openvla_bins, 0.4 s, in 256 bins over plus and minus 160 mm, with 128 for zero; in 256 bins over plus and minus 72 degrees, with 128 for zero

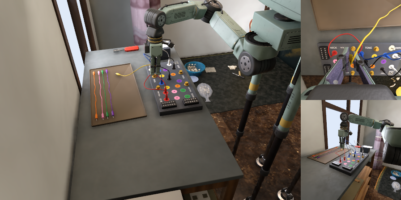R 20 -140 1099, 0 78 62, -16 -61 77, 10. Base. Camera 728, -5 -78 -63

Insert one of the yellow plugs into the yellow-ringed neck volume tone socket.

166 127 145 126 121 137 11 128 128 128
